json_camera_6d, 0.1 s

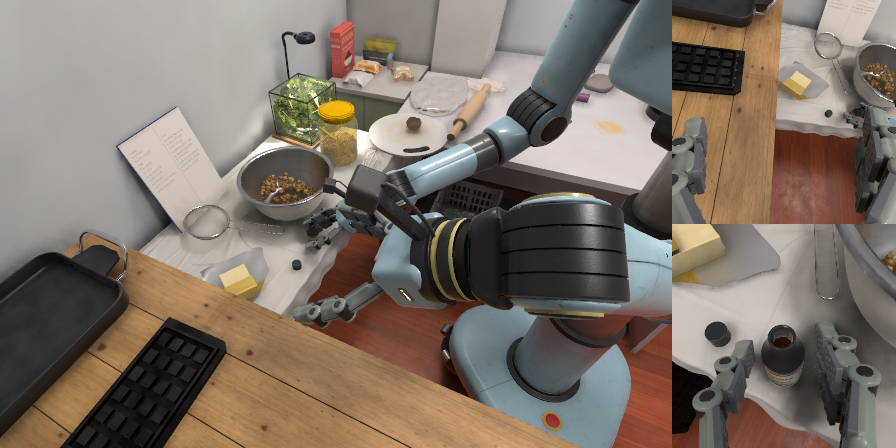R -58 30 871, -78 43 46, 1 -72 69, 48. L -11 43 409, -67 10 73, 42 -76 49, 104. Camera 670, -5 -70 -71
{"right": {"position": [-0.058, 0.030, 0.871], "rotation": [-0.629, -0.543, -0.556, 0.012, -0.722, 0.692], "gripper": 0.048}, "left": {"position": [-0.011, 0.043, 0.409], "rotation": [-0.606, -0.641, -0.471, 0.423, -0.761, 0.491], "gripper": 0.104}}

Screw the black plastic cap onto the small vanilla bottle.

{"right": {"position": [-0.056, 0.026, 0.868], "rotation": [-0.631, -0.553, -0.544, 0.022, -0.714, 0.700], "gripper": 0.052}, "left": {"position": [-0.011, 0.043, 0.409], "rotation": [-0.605, -0.641, -0.472, 0.424, -0.761, 0.491], "gripper": 0.104}}
